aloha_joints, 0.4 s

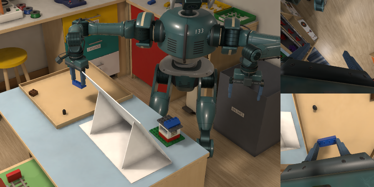R joints 90 84 -75 102 -87 105 48, 381 -469 123, 0 -1 -100, -50 -86 1, 56. L joints 108 65 -94 115 -77 98 -129, 393 282 131, 0 0 -100, 0 100 0, 110. Torso joints 271. Base. Camera 1854 100 1079, -82 -15 -55, -18 98 0
[1.893, 1.132, -1.638, 2.016, -1.350, 1.714, -2.245, 1.00, 1.576, 1.473, -1.306, 1.772, -1.520, 1.839, 0.833, 0.51, 0.271, 0.000, 0.000, 0.000]

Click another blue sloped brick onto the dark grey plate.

[1.895, 1.131, -1.637, 2.015, -1.347, 1.716, -2.245, 1.00, 1.697, 1.351, -1.353, 1.974, -1.402, 1.874, 0.919, 0.42, 0.270, 0.000, 0.000, 0.000]
